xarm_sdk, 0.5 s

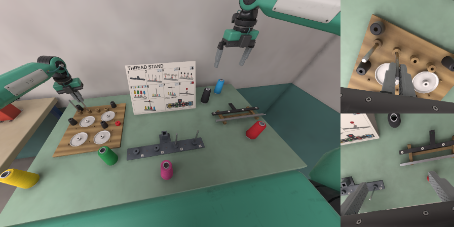R 586 -350 1103, 0 0 -100, 0 -100 0, 110. L 720 428 885, 1 0 -100, 26 -96 0, 7. Base. Camera 134 -12 1325, 66 -11 -74, -16 -99 0
right.set_servo_cartesian([585.8, -350.2, 1102.6, 180.0, 0.1, 0.0])
right.set_gripper_position(850)
left.set_servo_cartesian([719.9, 428.1, 885.0, 179.7, -0.5, 15.2])
left.set_gripper_position(55)
base.move(0.0, 0.0, 0.0)

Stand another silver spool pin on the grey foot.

right.set_servo_cartesian([585.3, -350.6, 1102.3, 180.0, 0.1, 0.0])
left.set_servo_cartesian([673.9, 369.5, 928.7, 179.6, -0.4, 13.2])
left.set_gripper_position(0)
